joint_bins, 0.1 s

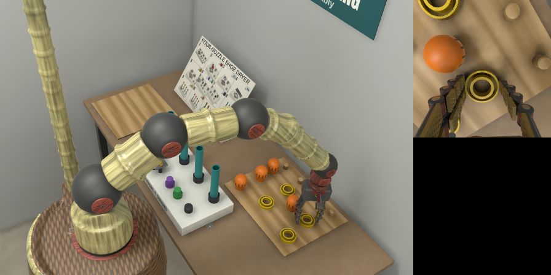R joints -3 54 27 57 1 42 -67, 748 41 785, -1 0 -100, 94 -34 -1, 58. Torso joints 295. Base. Camera 27 -809 2144, 25 68 -69, 95 -31 4

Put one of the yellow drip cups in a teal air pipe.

128 129 128 127 128 128 128 104 128 128 128 128
